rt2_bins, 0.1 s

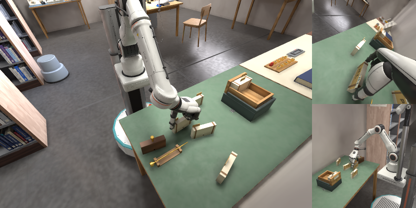R 574 108 873, 1 0 -100, -19 98 0, 90, tips 22 -8 177, 22 145 177, 9 62 105, -14 57 94, -30 56 84. Base. Camera 993 -193 1492, -67 25 -70, 40 91 -6

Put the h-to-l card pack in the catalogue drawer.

0 128 128 128 128 128 128 97 128 130 128 128 125 128 128 128 128 128 128 128 128 128 128 128 128 128
